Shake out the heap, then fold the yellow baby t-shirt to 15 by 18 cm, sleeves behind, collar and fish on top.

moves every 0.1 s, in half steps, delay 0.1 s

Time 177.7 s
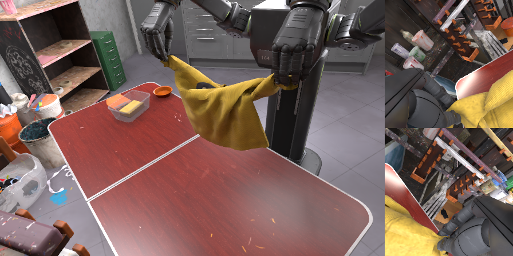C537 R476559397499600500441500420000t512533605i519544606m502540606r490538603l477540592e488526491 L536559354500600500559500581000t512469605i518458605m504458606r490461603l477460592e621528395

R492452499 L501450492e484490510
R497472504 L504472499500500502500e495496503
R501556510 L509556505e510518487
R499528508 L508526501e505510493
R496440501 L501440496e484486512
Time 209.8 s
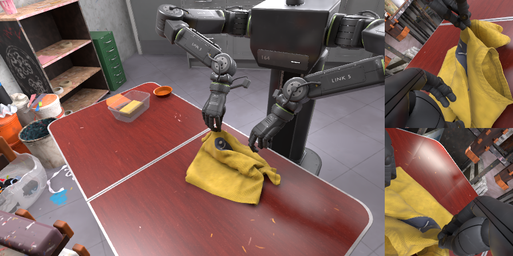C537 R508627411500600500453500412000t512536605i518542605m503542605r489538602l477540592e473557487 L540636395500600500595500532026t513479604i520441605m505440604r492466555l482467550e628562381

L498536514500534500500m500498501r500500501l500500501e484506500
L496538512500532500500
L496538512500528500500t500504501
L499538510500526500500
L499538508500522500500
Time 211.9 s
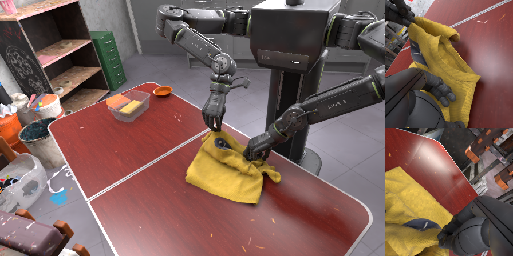C537 R508627411500600500453500412000t512536605i518542605m503542605r489538602l477540592e473557487 L540652399500600500599500488029t513481604i520440605m505439605r492467556l482467550e623567380

Le498514500
hold
hold
hold
hold
hold
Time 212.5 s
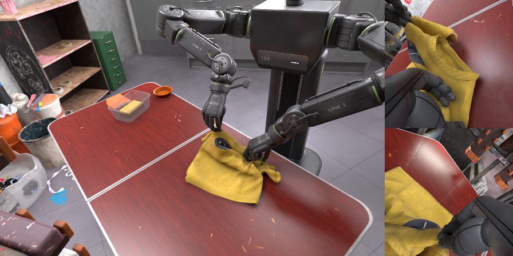C537 R508627411500600500453500412000t512536605i518542605m503542605r489538602l477540592e473557488 L539653399500600500599500486029t513481604i520440605m505440605r492467556l482467550e623569380

L502502502
hold
L502504502
hold
Lm500500501
hold
L502504502
Lm500500501
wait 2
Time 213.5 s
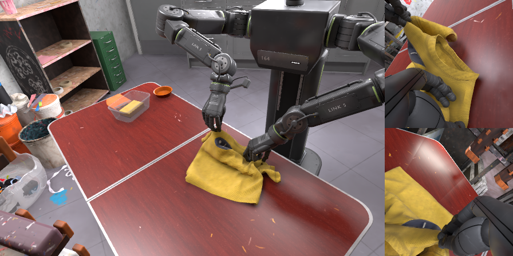C537 R508627411500600500453500412000t512536605i518542605m503542605r489538602l477540592e473557488 L539654399499600500599501486029t513481604i520440605m505440605r492467556l482467550e624570380

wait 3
Lt500495500i500504500m500505500
hold
Lt500495500m500505500
Lt500496500i500504500m500504500
Lt500496500m500504500
L502504502t500496500i500504501m500504501
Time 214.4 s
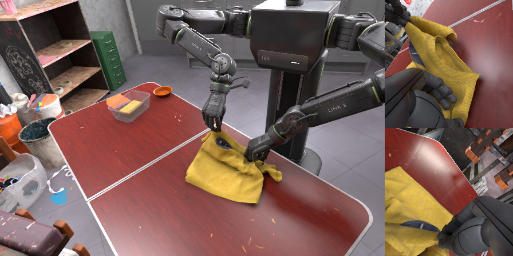C537 R508627411500600500453500412000t512536605i518542605m503542605r489538602l477540592e473557488 L539654399499600500599501486019t513476604i520444605m505445605r492467556l482467550e624570380

Lt500496500i500504500m500504501
Lt500495500i500505500m500504501
Lt500495500i500506500m500504500
Lt500495500i500505500m500504500
Lt500495500i500506500m500504501
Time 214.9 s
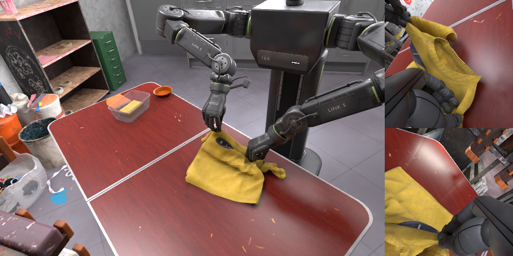C537 R508627411500600500453500412000t512536605i518542605m503542605r489538602l477540592e473557488 L539654399499600500599501486007t513471605i520450606m505451605r492467556l482467550e624570380

Lt500495500i500506500m500504501
Lt500494500i500506500m500504501
Lt500493499i500507498m500505500
Lt500492499i499507498m500501500
Lt502482493i497510496m499508496r500500499l500500499
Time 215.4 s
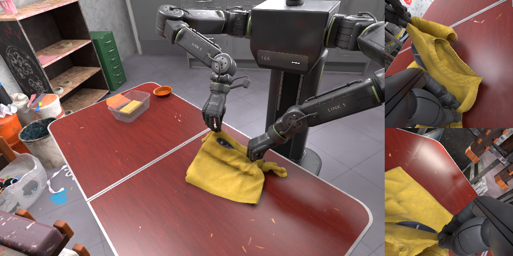C537 R508627412500600500453500412000t512536604i518542605m503542605r489538602l477540592e473557487 L539653399499600500599501486000t512467606i521456606m505456606r492467556l482467550e623570380

L504504501t504468483i494516493m498514491r500500497l500500498
Lt506456473i491522488m498521487l501500498
Lt506457474l501500498
Lr500500498l501499498
L502504502r500500498
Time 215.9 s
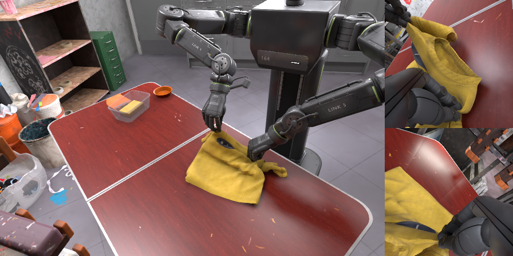C537 R508627411500600500453500412000t512536604i518542605m503542605r489538602l477540592e473557487 L539653399500600500599500486000t512464605i521458606m505458605r492467553l482467548e624570380

Lt507465477i492518490m498515490r500500498l500500498
L500502502t506473481m499509494r500500498l500500498
Lr500500498
Lr500500498l500500498
L502504502r500499498
Ll500499498
Li493515491
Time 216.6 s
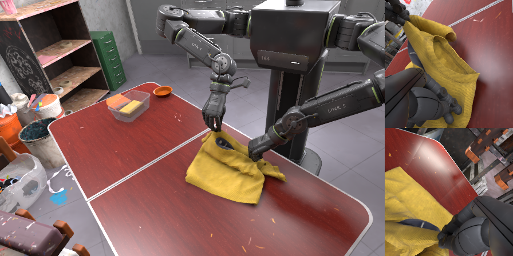C537 R508627411500600500453500412000t512536604i518542605m503542605r489538602l477540592e473557488 L539654399500600500599500486000t512451601i520463604m504467601r492466548l482466544e623570380

Lr500499499
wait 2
L502494500498496500500r499499499
L504486501498492500500
L504472499498486500500
L504462499500480500500r500499500
L504456499500478500500
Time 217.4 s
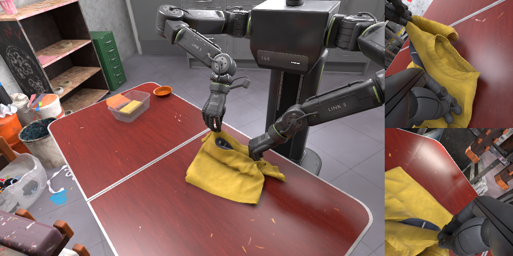C537 R508627411500600500453500412000t512536604i518542605m503542605r489538602l477540592e473557488 L540653399500600500599500489000t512451601i520463604m504467601r491464547l482465543e625570380

L504456501500478500500
L504460499500480500500
L504464501500482500500
Lt501507502i500497501m501494504r500500501
Lr500501503l500501503
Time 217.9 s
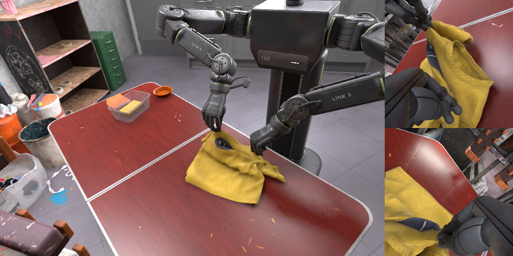C537 R508627411500600500453500412000t512536604i518542605m503542605r489538602l477540592e473557488 L540645399500600500600500503000t512451601i520463604m504467601r492464547l482465543e629569380

Lt501505501i499499500m501495503r500502504l501501504
Lt501496498i498504498m500498501r500501500l500500501
L500498502t500498499i499503500m500497502r500499498l500499498
Lt499501500i500501500m500496503r500500498l500500498
Lt499506501i502499501m500493504r500499498l500499498
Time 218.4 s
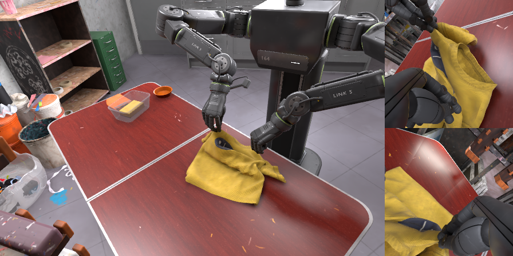C537 R508627411500600500453500412000t512536604i518542605m503542605r489538602l477540592e473557488 L541643399500600500600500506000t512454601i520461604m504466601r492465549l482466545e630569380

Lt498508502i501498501m500492505r500500501l501500501
Lt498507501i501498500r500501503l501501503
L500498502t498506501i501499500m499493504r500501505l501501504
Lt498505500r500501504l500501503
Lt497503500m499493504r500500502
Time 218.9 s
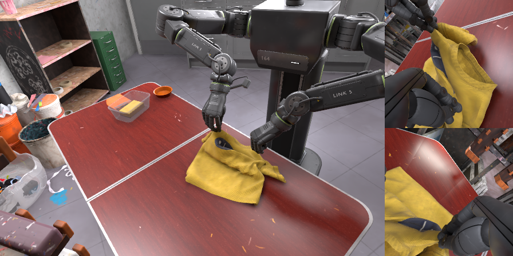C537 R508627411500600500453500412000t512536604i518542605m503542605r489538602l477540592e473557488 L540643399500600500600500506000t513456601i521460605m504467601r492465551l482466546e629569380

Lm499493505r500500499
Li502498501l500500499
hold
Lm498493505
Lt497503501i502495502
Lt496515504i503486503m498487507r500500502l501500500
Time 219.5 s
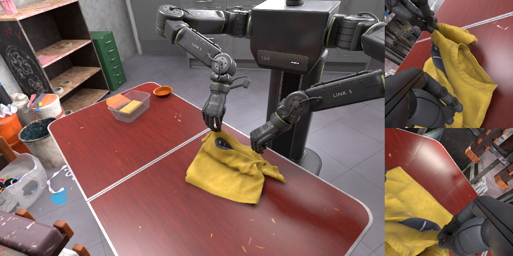C537 R508627411500600500453500412000t512536604i518542605m503542605r489538602l477540592e473557488 L540643399500600500600500506000t513456600i522460605m504467601r492466551l482467547e629569380

Lt495530505i503468503m498471509r500502521l502503511
Lt495544503i501459500m497453507r497480546l501496532
Lt497543500i499466498m499454500r497455548l496470543
Lt502529497i496476496r496448530l492445529
Lt503515498i497486497m501486497r500463508l495452510
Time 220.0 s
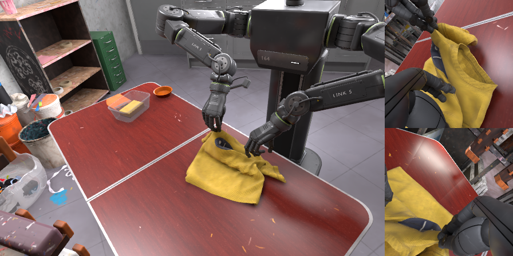C537 R508627411500600500453500412000t512536604i518542605m503542605r489538602l477540592e473557488 L540643399500600500600500506066t508500604i523422607m501419609r489440601l482454586e629569380

Lt502507499i497491497m501495498r501484499
Lt501503500i498495498m501498499r501491499l500491497
Lt501501500i498498499r500494499
Ll500497499
Li499500500l499497499
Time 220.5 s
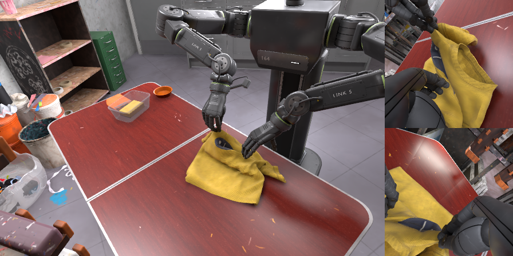C537 R508627411500600500453500412000t512536604i518542605m503542605r489538602l477540592e473557488 L540643399500600500600500506080t512510603i519411604m502410606r489411602l477414587e629569380

hold
Lt501500501i499500500m501500499
hold
Lt501493502i499506502m501502500r500502500l500501501
L499498504498496500500t500485501i500512501m500508500r500508500l501505503
L499498506496492499500t500485501i500515501m500512500r500512500l501509504
L499500508494488499500t500489500i500511500m500512500r500512500l501508504
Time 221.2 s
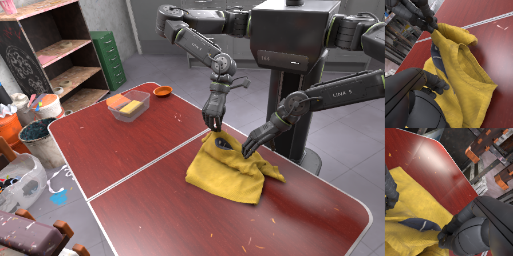C537 R508627411500600500453500412000t512536604i518542605m503542605r489538602l477540592e473557488 L540643399500600500600500506076t513504605i518416606m503413605r489413602l476413586e629569380

L497500510494486501500t500490500i500510500m500512500r500512500l500508503
L496502512492484501500t500489500i500512500m500512500r500512500l500508502
L496502514492482501500t500488500i500511500m500512500r500512500l500513501
L496502514490480501500t500496500i500505500m500512500r500512500l500514501
L496502514490478501500t500497500i500505500m500505500r500505500l500510500
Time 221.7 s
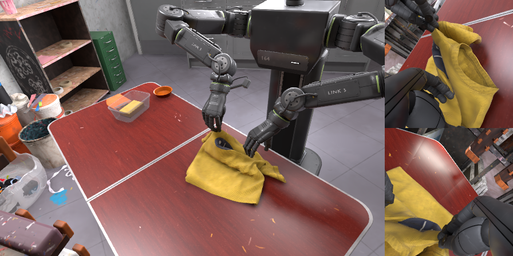C537 R508627411500600500453500412000t512536604i518542605m503542605r489538602l477540592e473557488 L540643400501600496599500515039t512486605i518436606m503432605r489432602l477429592e628571380

L496504514488476502500t500497500m500505500r500505500
L496504514488476502500t501492498i500505499m500501499r500502500
L496506512488476502500t500499500i500501500m500502500e467516501
L495508509488476502500t500495499i500504500m500502500
L497510510488476500500t501488497i500507498m500504499
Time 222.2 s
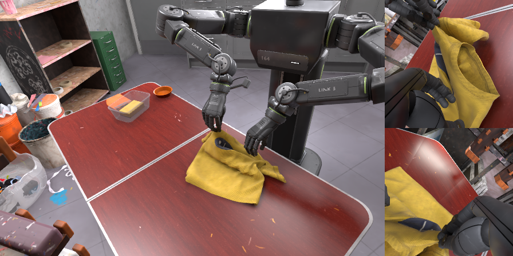C537 R508627411500600500453500412000t512536604i518542605m503542605r489538602l477540592e473557488 L539644402501599488595503530025t513479604i518442605m503440605r489440602l477438592e623575380

L497510508490476501500t500501500i500499500m500501500
L497512508492482501500i500497500
L499516508494488501500
L499522506
L499526504
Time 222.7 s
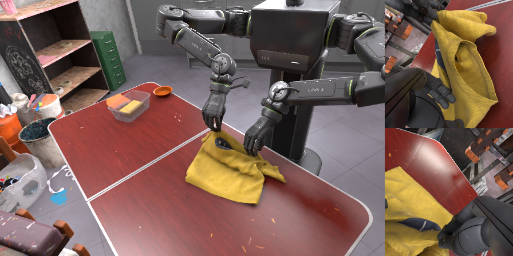C537 R508627411500600500453500412000t512536604i518542605m503542605r489538602l477540592e473557487 L538647403502598482590505543025t513479604i518442605m503441605r489440602l477438592e617579380

L499526504
L500524502
L500518502
hold
hold
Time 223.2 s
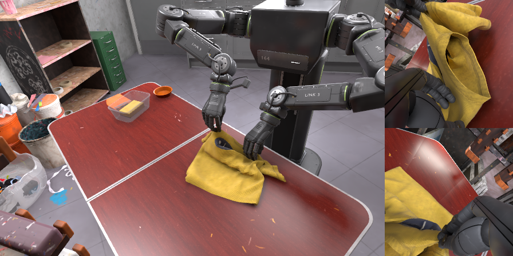C537 R508627411500600500453500412000t512536604i518542605m503542605r489538602l477540592e473557487 L538652404503598482590506544026t513480604i518441605m503441605r489440602l477438592e616582381

hold
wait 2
L502502500
L502504500
L502506500
L502506500
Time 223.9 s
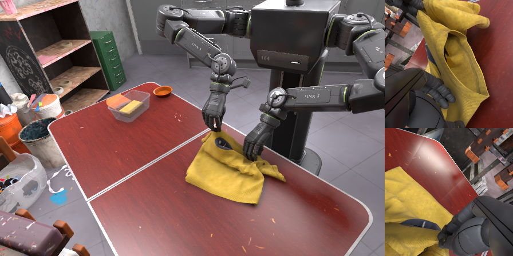C537 R508627411500600500453500412000t512536604i518542605m503542605r489538602l477540592e473557487 L538653403502598482590506544026t513480604i518441605m503441605r489440602l477438592e616583381

L502508500
L502508500
L500508500
L500508500
hold
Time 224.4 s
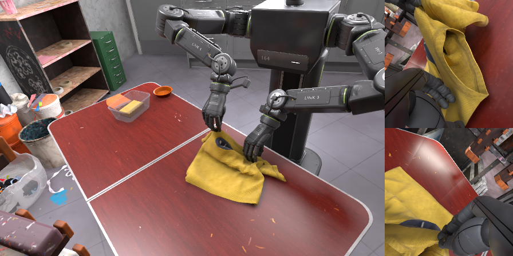C537 R508627412500600500453500412000t512536604i518542605m503542605r489538602l477540592e473557487 L538654403502598482590506544026t512480604i518441605m503441605r489440602l477438592e616584381

hold
R500500500 L502506498
Lt501500501
Li500499501
L502504500
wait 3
L502506500500500500500
L502506500504500499500
Li500500499
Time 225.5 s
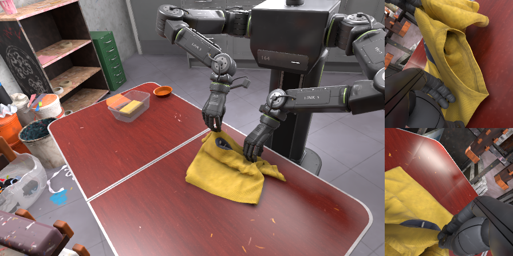C537 R508627412500600500453500412000t512536604i518542605m503542605r489538602l477540592e473557487 L538654403503598482590506544027t512480605i518441606m503441605r489440602l477438592e616584381

L502504498
L502504500502500500500t501501500
hold
L502504500t501501500i500501500
hold
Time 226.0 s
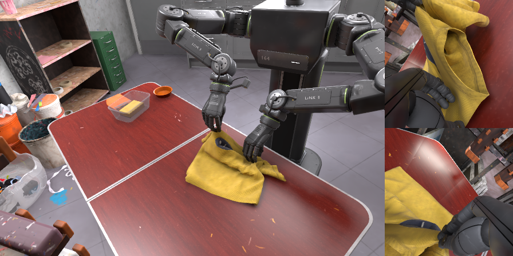C537 R508627411500600500453500412000t512536604i518542605m503542605r489538602l477540592e473557487 L538654403503599484590504544027t512480604i518441605m503441605r489440602l477438592e616584381

hold
Lt500495500i500503500m500505500r500505500l500505500
L502506500i500504500
Lr500505500l500505500
Lt500495500i500504500m500505500r500505500l500505500
Lt501495500i500504500m500505500r500505500l500505500
Lt501494500i500504500m500505500r500505500l500505500
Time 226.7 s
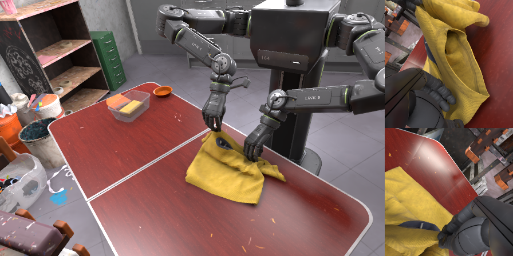C537 R508627412500600500453500412000t512536604i518542605m503542605r489538602l477540592e473557487 L538654403503599484590504544020t512478605i518444605m503447605r489446602l477444592e617584381

Lt501493499i500504500m500505500r500505500l500505500
Lt501493499i500504500m500505500r500505500l500505500
L502504500t501493499i500504500m500505500r500506500l500505500
Li500504500m500505500r500506500l500505500
L504506503t500496500i500505500m500505500r500506500l500505500
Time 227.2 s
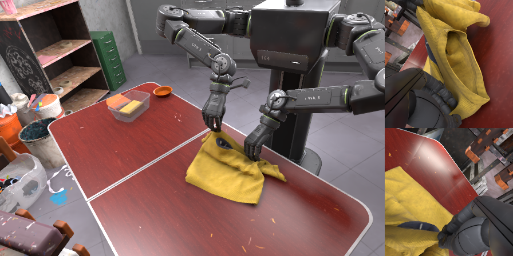C537 R508627411500600500453500412000t512536604i518542605m503542605r489538602l477540592e473557487 L537654403503599484590505544006t512470604i518449605m503454605r489454602l476452592e617584381

Lt500496500i500505500m500505500r500506500l500505500
Lm500506499l501505500
Lt500494500i500500499m500505499
Lt500493500
Lt500492499
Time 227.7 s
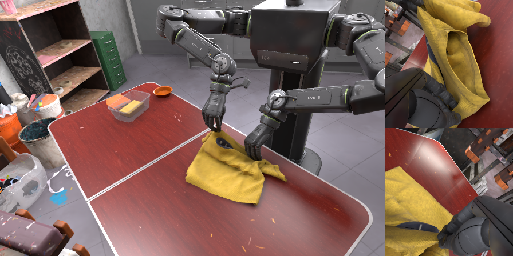C537 R508627412500600500453500412000t512536604i518542605m503542605r489538602l477540592e473557487 L537654403502599484590505544001t512469605i518452606m503459606r489461603l477459592e617584381

L502506500t502484494i500509498m501507497
Lt504471485i499517494m502511494
Lt506460474i498523490m503515491
Li498522489
hold
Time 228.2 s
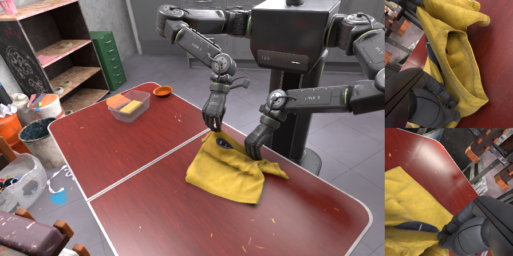C537 R508627411500600500453500412000t512536604i518542605m503542605r489538602l477540592e473557487 L538654403503599484590505544000t513465605i518453605m502460607r489462602l477460592e617584381

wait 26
L504492501502498498500
L504478499504496499500
L505460495506494501500
L503444490508492501500
L504434484510490501500
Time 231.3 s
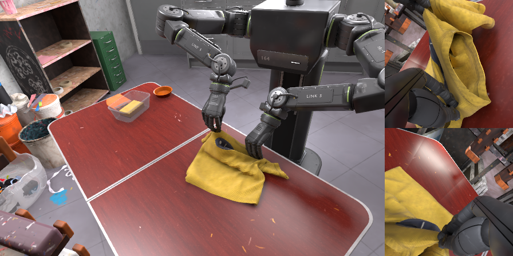C537 R508627411500600500453500412000t512536604i518542605m503542605r489538602l477540592e473557487 L538650403503599486589504546000t513465605i518453605m503461606r489462602l477460592e618582381

L503428476512486504500e525452496
L505426468512484504500e529454496
L503428462514484504500e533454499
L504432458512484504500
L503438454512484504500
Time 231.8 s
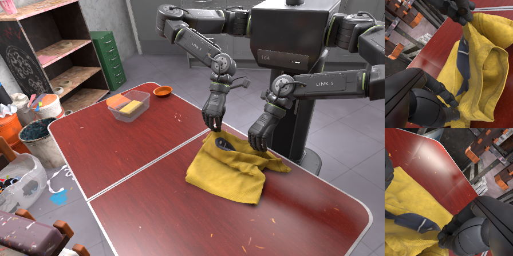C537 R508627411500600500453500412000t512536604i518542605m503542605r489538602l477540592e473557487 L539637397502600494584502554000t513464605i518453605m503461606r489462602l477460592e623574380

L502446456510486503500
L502456460508488503500
L502470474
L502482484
hold
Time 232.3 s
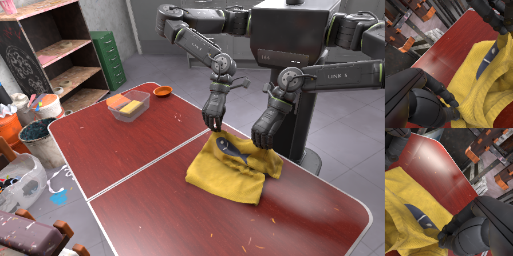C537 R508627411500600500453500412000t512536604i518542605m503542605r489538602l477540592e473557487 L539628390500600500580500561000t513464605i518453605m503461606r489462602l477460592e628570380

hold
hold
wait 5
R500486500 L500486500
R497470495 L496470497500498500500
R495454493 L495454493
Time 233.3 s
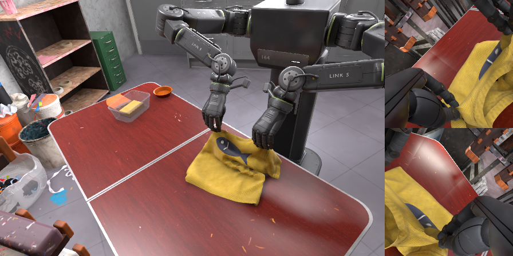C537 R508627411500600500453500412000t512536604i518542605m503542605r489538602l477540592e473557487 L539628389500600500579500561000t513464605i518453605m503461606r489462602l477460592e629569380

R493442491500498502500 L493442491
R493434491 L494432489
R494426489500496502500e508462513 L494424489e499460506
R492418487500496500500e510460514 L492416487500498500500e497456506
R492412487500496500500e510458514 L490412486e497456508
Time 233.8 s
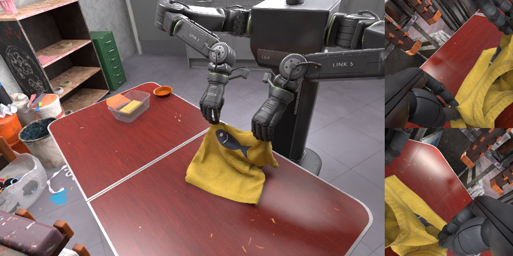C537 R507617409500600500454500411000t512536604i518542605m503542605r489538602l477540592e474552489 L538617387500600500579500562000t513464605i518453605m503461606r489462602l477460592e629564380

R490406486500496500500e510460514 L490406484e495456507
R490404484500496500500e510462512 L490404484
R490402484500496500500e513464510 L490402484500498500500e492452511
R490402484500496500500 L490400484e491440517
R490400484500494502500 L490398484500498500500e491434521
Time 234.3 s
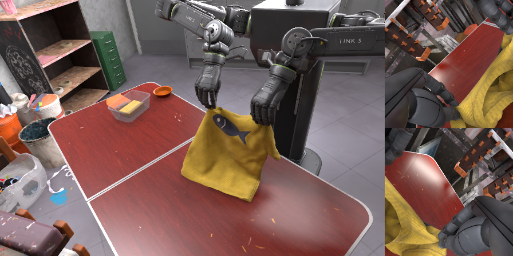C537 R505599406500600500456500410000t512536604i518542605m503542605r489538602l477540592e476544492 L536600384500600500578500562000t513464605i518453605m503461606r489462602l477460592e628555382

R490402484 L490400484e490428525
R490402484500496500500 L490402484500498500500e488436525
R492406485500496500500 L490404484e488438527
R492410487500496500500 L490408484e486442526
R492414487e526460500 L490412486e486450526
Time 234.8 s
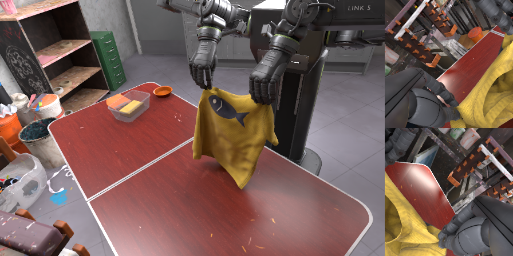C537 R502581403500600500459500409000t512536604i518542605m503542605r489538602l477540592e479538493 L533581381501600501577499563000t513464605i518453605m503461606r489462602l477460592e627543386

R492420489498496500500e526462500 L492420489e486452526
R494428489e525466498 L494426489498498502500e486456526
R495436491e525470498 L495436491e487462522
R495446493500498502500e525470498 L495446491e489466521
R497462495500498502500e520476499 L497462495e490476515
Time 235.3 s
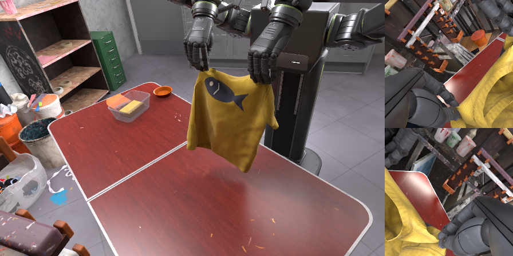C537 R501566400500600500461500408000t512536604i518542605m503542605r489538602l477540592e483531493 L532566378500600500577500564000t513464605i518453605m503461606r489462602l477460592e625533391

hold
hold
L500496502500500500500
hold
hold
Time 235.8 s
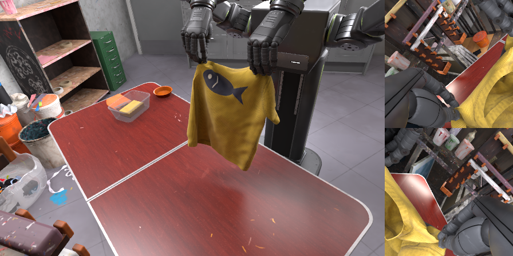C537 R500561399499600500462500408000t512536604i518542605m503542605r489538602l477540592e486528493 L531562377500600500577500564000t513464605i518453605m503461606r489462602l477460592e624530393

hold
hold
hold
hold
hold
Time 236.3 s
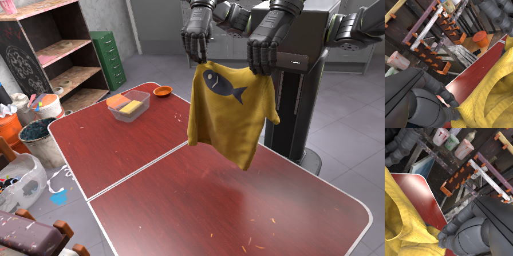C537 R500561399499600500462500408000t512536604i518542605m503542605r489538602l477540592e486528493 L531562377500600500577500564000t513464605i518453605m503461606r489462602l477460592e624530393

hold
hold
hold
hold
hold
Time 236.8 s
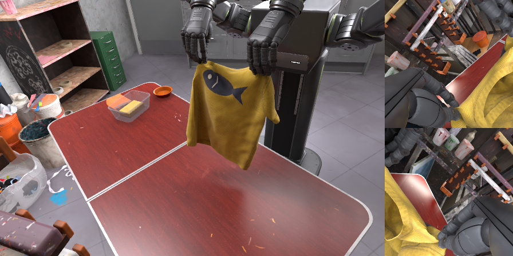C537 R500561399499600500462500408000t512536604i518542605m503542605r489538602l477540592e486528493 L531562377500600500577500564000t513464605i518453605m503461606r489462602l477460592e624530393

hold
hold
hold
R500488500 L500488500
R488432488500500498500e530474486 L492432485e476466527
R482388483e555452484 L489388478e464436553
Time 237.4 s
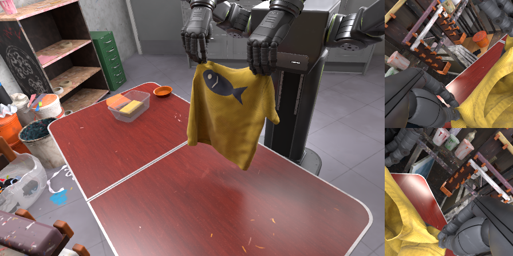C537 R500561399499600500462500408000t512536604i518542605m503542605r489538602l477540592e486528493 L531561377500600500577500564000t513464605i518453605m503461606r489462602l477460592e624530394

R506446515e534454517 L513446510e505438551
R542552561e496476554 L544550557e555472522
R543588563e478496553 L546586559e561500501
R508522511500498500500e495502507 L511522510e508500499
R465428450e526500449 L465428450e440492509
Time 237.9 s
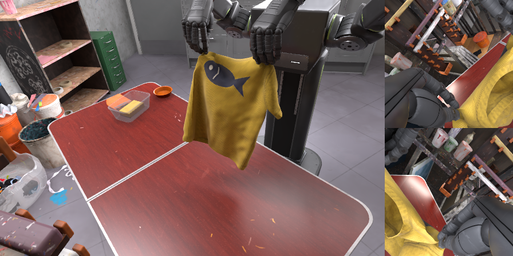C537 R503558403500600500462500408000t512536604i518542605m503542605r489538602l477540592e489522497 L534558380500600499577500564000t513464605i518453605m503461606r489462602l477460592e627523400

R438374414e555494413 L437374416e394488519
R468432455e538486459 L466432457
R515528522e499490522 L515528522500500500500
R559612581 L559612581e583516482
R559608583 L559606581
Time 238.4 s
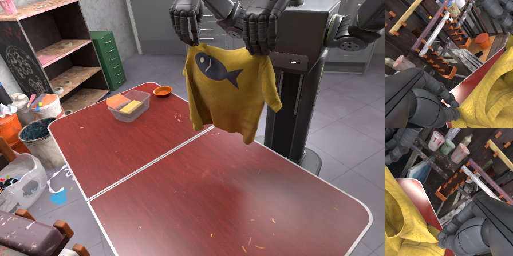C537 R497549395500600501462501407000t512536604i518542605m503542605r489538602l477540592e494520491 L528549372501600501577499564000t513464605i518453605m503461606r489462602l477460592e619521401

R517524525 L517524523e517508492
R468430457e523500455 L468430455e446492508
R436372412e550502408 L436370414e394488519
R463422448 L461422450e438492511
R512518516 L510518518
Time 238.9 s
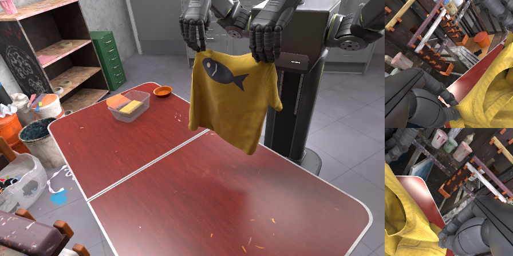C537 R499552398500600500462500407000t512536604i518542605m503542605r489538602l477540592e493520493 L530552375501600500576499565000t513464605i518453605m503461606r489462602l477460592e622522401

R556604577 L557606579
R564618590 L566618590
R532554545 L534552545
R498492498 L496492497
R483476477 L481476477
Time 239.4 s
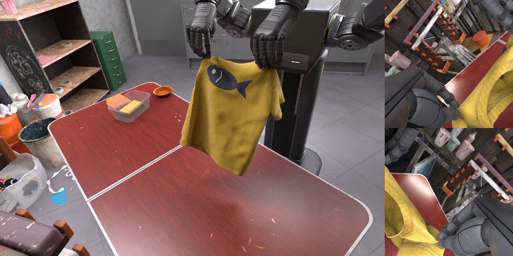C537 R504561405499600499462499407000t512536604i518542605m503542605r489538602l477540592e490520499 L535561382500600499576500564000t513464605i518453605m503461606r489462602l477460592e629523400

R486490482 L486490482
R497500495 L497502495
hold
hold
hold
